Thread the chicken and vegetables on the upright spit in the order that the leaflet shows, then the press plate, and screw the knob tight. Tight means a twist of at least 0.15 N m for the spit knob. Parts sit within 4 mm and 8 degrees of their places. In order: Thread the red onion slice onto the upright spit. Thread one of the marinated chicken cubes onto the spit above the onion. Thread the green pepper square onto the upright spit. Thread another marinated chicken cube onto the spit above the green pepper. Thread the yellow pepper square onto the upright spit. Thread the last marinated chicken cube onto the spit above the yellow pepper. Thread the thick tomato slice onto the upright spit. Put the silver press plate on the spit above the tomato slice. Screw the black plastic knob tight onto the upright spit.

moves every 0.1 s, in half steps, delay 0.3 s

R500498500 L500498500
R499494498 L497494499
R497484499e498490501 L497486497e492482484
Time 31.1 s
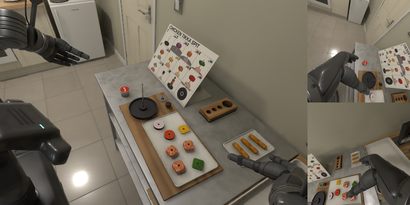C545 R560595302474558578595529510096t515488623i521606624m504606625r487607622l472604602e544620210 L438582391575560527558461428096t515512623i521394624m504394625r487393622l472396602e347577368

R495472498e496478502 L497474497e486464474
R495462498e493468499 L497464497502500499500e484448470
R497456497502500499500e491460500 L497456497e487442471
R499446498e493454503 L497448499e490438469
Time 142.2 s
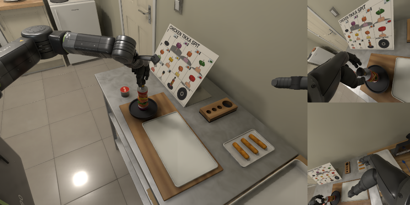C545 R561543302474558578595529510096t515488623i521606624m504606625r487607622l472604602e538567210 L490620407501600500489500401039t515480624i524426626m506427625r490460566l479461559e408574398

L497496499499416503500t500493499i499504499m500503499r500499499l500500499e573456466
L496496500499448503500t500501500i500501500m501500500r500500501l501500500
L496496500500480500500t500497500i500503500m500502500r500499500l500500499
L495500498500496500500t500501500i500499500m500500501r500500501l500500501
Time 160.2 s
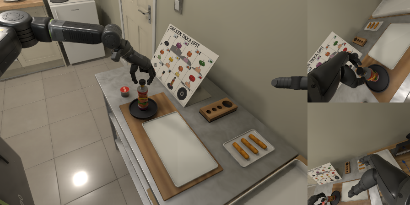C545 R561543302474558578595529511096t515488623i521606624m504606625r487607622l472604602e538567210 L489621407500600500402500480039t515480624i524426626m506426625r490459563l478460556e388561400

L500498500500408500500
L500498500500398500500r500501501e580482487
L499498498500394500500l500500501
L499498498501392502500
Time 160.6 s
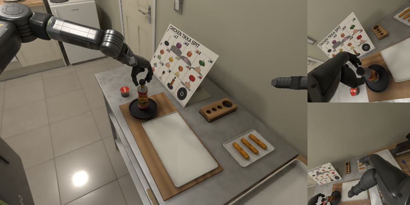C545 R560543302474558578595529511096t515488623i521606624m504606625r487607622l472604602e538567210 L489621407500600500430500428039t515480624i524426626m506426625r490459565l478460558e396556399

L497498499499394503500e599502472
L497500499499396503500t500498500i500503500m500502500
L497498497499404503500t500496500i499502500
L496500495498418501500t500498500e566514471
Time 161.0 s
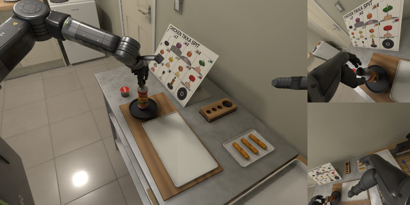C545 R561543302474558578595529510096t515488623i521606624m504606625r487607622l472604602e538567210 L490621407501600500499500400039t515480624i524426626m506426625r490460566l479460559e415555394

L497500497500450500500t500497500i500502500m500502500
Lt499500500m500501500
Li500501500
L496496500498500501500t500498500i500502500m500502500
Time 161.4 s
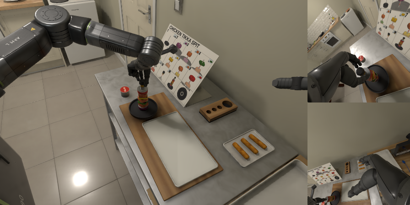C545 R561543302474558578595529511096t515488623i521606624m504606625r487607622l472604602e538567210 L490620407501600500559500419035t516477624i523428626m506428625r490460566l479460559e427557389

Lt500495500i500506500m500505500
Lm500505500
Lt500495500i500506500m500505500
Lt500498499i500502499m500501499
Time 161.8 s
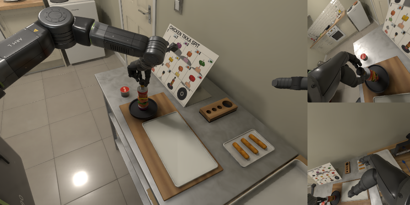C545 R561543302474558578595529511096t515488623i521606624m504606625r487607622l472604602e538567210 L489620407500600500562500421031t515476625i524430626m506430625r490460566l479460559e428557389

Lt501494499i499503499m500502499r500500499l500500499
Lt501489497i499505498m500504498r500500497l500500497
Lt501488497i499506498m500505498l501500497
L497498499500504500500i499507498m500506498r500500497
L498498501500528500500r500500497l501499498
